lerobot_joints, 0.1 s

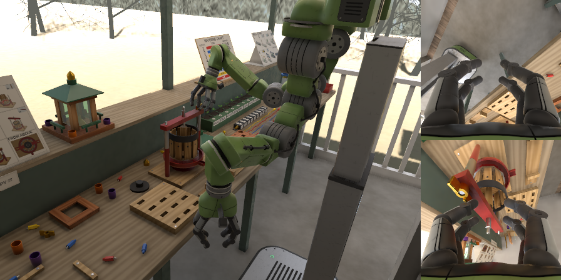R joints -14 16 34 77 144 145 -14, 563 15 311, 13 39 -91, -95 32 0, 44, tips 19 -29 146, 18 31 147, -18 31 147, -18 -32 146. L joints 85 -22 71 62 123 144 -104, 112 581 213, 0 -1 -100, 78 62 0, 32, tips 18 24 146, 18 -24 146, -18 -24 146, -18 24 146. Torso joints 805. Base. Camera -174 1090 785, 47 -76 -44, -84 -55 5
{"right_j1.pos": -14.0, "right_j2.pos": 15.7, "right_j3.pos": 33.6, "right_j4.pos": 77.3, "right_j5.pos": 144.5, "right_j6.pos": 144.7, "right_j7.pos": -13.7, "right_grip.pos": 35, "right_thumb_x.pos": 19.1, "right_thumb_y.pos": -29.1, "right_thumb_z.pos": 146.0, "right_index_x.pos": 18.4, "right_index_y.pos": 31.1, "right_index_z.pos": 147.0, "right_middle_x.pos": -18.4, "right_middle_y.pos": 31.3, "right_middle_z.pos": 146.7, "right_ring_x.pos": -18.4, "right_ring_y.pos": -31.8, "right_ring_z.pos": 146.4, "left_j1.pos": 85.3, "left_j2.pos": -22.4, "left_j3.pos": 71.1, "left_j4.pos": 61.7, "left_j5.pos": 123.4, "left_j6.pos": 143.5, "left_j7.pos": -103.5, "left_grip.pos": 25, "left_thumb_x.pos": 18.3, "left_thumb_y.pos": 23.8, "left_thumb_z.pos": 146.3, "left_index_x.pos": 18.4, "left_index_y.pos": -23.8, "left_index_z.pos": 146.4, "left_middle_x.pos": -18.4, "left_middle_y.pos": -23.6, "left_middle_z.pos": 146.4, "left_ring_x.pos": -18.4, "left_ring_y.pos": 23.9, "left_ring_z.pos": 146.4, "t1.pos": 805.5, "forward.pos": 0.0, "left.pos": 0.0, "turn_left.pos": 0.0}

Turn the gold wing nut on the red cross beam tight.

{"right_j1.pos": -14.0, "right_j2.pos": 16.4, "right_j3.pos": 33.1, "right_j4.pos": 77.0, "right_j5.pos": 145.1, "right_j6.pos": 144.0, "right_j7.pos": -13.4, "right_grip.pos": 36, "right_thumb_x.pos": 18.1, "right_thumb_y.pos": -30.1, "right_thumb_z.pos": 147.0, "right_index_x.pos": 18.4, "right_index_y.pos": 31.3, "right_index_z.pos": 147.0, "right_middle_x.pos": -18.4, "right_middle_y.pos": 31.4, "right_middle_z.pos": 146.6, "right_ring_x.pos": -18.4, "right_ring_y.pos": -31.9, "right_ring_z.pos": 146.3, "left_j1.pos": 85.4, "left_j2.pos": -22.6, "left_j3.pos": 71.2, "left_j4.pos": 61.8, "left_j5.pos": 123.4, "left_j6.pos": 143.6, "left_j7.pos": -103.7, "left_grip.pos": 25, "left_thumb_x.pos": 18.3, "left_thumb_y.pos": 23.7, "left_thumb_z.pos": 146.3, "left_index_x.pos": 18.4, "left_index_y.pos": -23.7, "left_index_z.pos": 146.5, "left_middle_x.pos": -18.4, "left_middle_y.pos": -23.1, "left_middle_z.pos": 146.3, "left_ring_x.pos": -18.4, "left_ring_y.pos": 23.4, "left_ring_z.pos": 146.3, "t1.pos": 805.4, "forward.pos": 0.0, "left.pos": -0.1, "turn_left.pos": 0.0}
